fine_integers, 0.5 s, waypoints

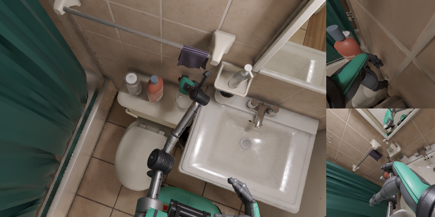R 289 25 1323, 13 99 -10, 98 -14 -14, 96, tips 15 -12 123, 21 106 124, 4 106 125, -13 107 122, -28 104 102. L 767 244 911, 47 -21 -86, -15 -98 15, 47, tips 15 -16 124, 24 -78 125, 6 -77 125, -10 -40 66, -21 -39 60. Camera 301 235 2189, 22 7 -97, 33 -94 0
28886,2534,132306,-14409,-10985,-11546,9600,1494,-1202,12307,2112,10563,12425,394,10632,12533,-1255,10667,12163,-2814,10435,10223,76716,24440,91063,28514,-1633,7470,4664,1520,-1581,12409,2383,-7760,12527,639,-7730,12512,-983,-3991,6586,-2136,-3867,5970

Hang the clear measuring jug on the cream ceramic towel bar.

28887,2533,132298,-14409,-10987,-11545,9600,1492,-1200,12307,2112,10562,12425,393,10631,12533,-1256,10666,12164,-2814,10435,10224,77274,23910,86163,28450,-1663,7692,4598,1514,-1609,12395,2380,-7790,12506,656,-7728,12486,-979,-4031,6604,-2110,-3862,5973
